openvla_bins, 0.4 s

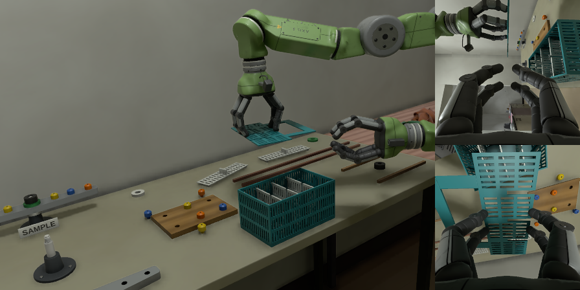R 110 -46 1024, 10 95 30, -95 18 -26, 69, tips 18 -41 147, 18 44 147, -18 44 147, -18 -44 147. L 282 -12 906, -99 5 15, 9 95 29, 14, tips 18 15 147, 18 -15 147, -18 -15 146, -18 15 146. Base. Camera 488, -9 -95 -29

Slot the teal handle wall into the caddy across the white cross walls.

130 145 74 134 186 147 109 128 128 128 128 128 128 128 128 128 128 128 128 128 128 128 128 128 128 29 128 128 128 128 128 128 128 128 128 128 128 128 128 128 128
